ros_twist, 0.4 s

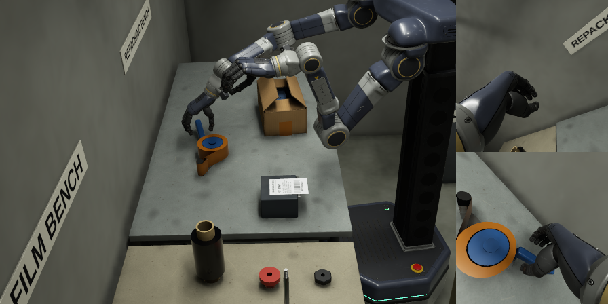R 699 -56 65, 0 0 -100, 99 10 0, 57, tips 15 11 125, 21 83 125, 4 83 125, -13 84 122, -28 85 109. L 598 252 378, 69 2 -72, -72 1 -69, 10, tips 15 -34 125, 21 -59 125, 4 -59 126, -12 -60 122, -28 -62 109. Base. Camera 674 1671 1113, -3 -83 -56, -99 9 -8

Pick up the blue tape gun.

right_twist: {linear: {x: 0.000, y: 0.000, z: -0.074}, angular: {x: 0.00, y: 0.00, z: 0.00}}
right_gripper: {position: 0.042}
right_thumb: {thumb_x: 0.000, thumb_y: 0.015, thumb_z: 0.000}
right_index: {index_x: 0.000, index_y: -0.017, index_z: 0.000}
right_middle: {middle_x: 0.000, middle_y: -0.017, middle_z: 0.000}
right_ring: {ring_x: 0.000, ring_y: -0.016, ring_z: 0.000}
right_little: {little_x: 0.000, little_y: -0.016, little_z: 0.000}
left_twist: {linear: {x: 0.000, y: 0.000, z: 0.000}, angular: {x: 0.00, y: 0.00, z: 0.00}}
left_gripper: {position: 0.010}
left_thumb: {thumb_x: 0.000, thumb_y: 0.000, thumb_z: 0.000}
left_index: {index_x: 0.000, index_y: 0.000, index_z: 0.000}
left_middle: {middle_x: 0.000, middle_y: 0.000, middle_z: 0.000}
left_ring: {ring_x: 0.000, ring_y: 0.000, ring_z: 0.000}
left_little: {little_x: 0.000, little_y: 0.000, little_z: 0.000}
cmd_vel: {linear: {x: 0.000, y: 0.000}, angular: {z: 0.000}}
